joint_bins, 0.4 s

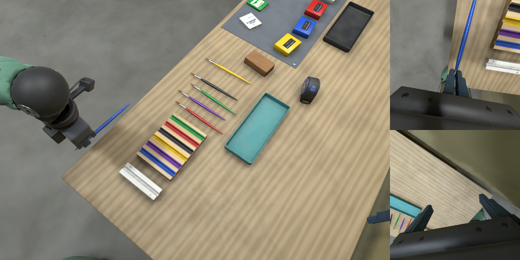R joints 55 -3 -42 73 35 -116 47, 864 142 246, 0 0 -100, 0 -100 0, 110. L joints -44 50 22 140 50 -94 67, 329 481 88, -1 0 -100, 66 -75 -1, 5. Torso joints 856. Camera 548 190 679, 9 43 -90, 99 -14 3

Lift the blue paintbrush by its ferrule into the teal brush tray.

128 128 128 128 128 128 128 255 128 128 129 129 129 127 129 1 128
